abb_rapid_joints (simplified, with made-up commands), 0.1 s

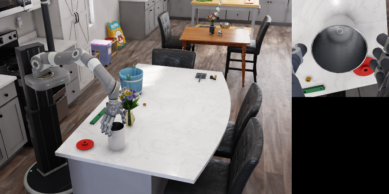R joints -21 71 -44 47 17 88 49, 802 66 162, -1 0 -100, 8 -100 0, 135, tips 0 -80 176, 30 78 178, 0 78 178, -30 78 178. Torso joints 956. Base. Camera 2140 -974 1234, -63 62 -46, 71 71 -1
MoveAbsJ [-21.3,71.3,-43.8,47.2,17.3,87.9,48.9], v10, fine, tool0;
g_MoveTo 134.9;
Set_thumb [0.0,-80.2,176.0];
Set_index [30.3,78.0,178.1];
Set_middle [0.0,78.0,178.1];
Set_ring [-30.3,78.0,178.1];
Set_torso [955.5];
Set_base [0.0,0.0,0.0];

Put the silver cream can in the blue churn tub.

MoveAbsJ [-21.7,71.4,-43.4,49.0,18.7,85.1,49.3], v100, fine, tool0;
g_MoveTo 135.3;
Set_thumb [0.0,-80.3,176.2];
Set_index [30.3,77.6,178.0];
Set_middle [0.0,77.6,178.0];
Set_ring [-30.3,77.6,178.0];
